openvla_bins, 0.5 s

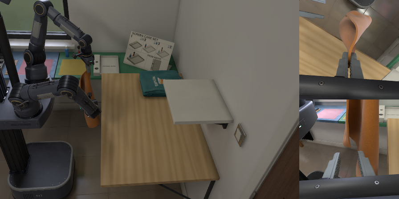R -435 8 1843, -45 -29 84, 89 -23 40, 35. L -410 -194 1839, -6 75 66, -57 -57 59, 4. Base. Camera 2172, 9 -76 -64

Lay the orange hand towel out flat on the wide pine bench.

119 119 142 135 111 119 80 128 128 127 125 155 149 14 128 128 128
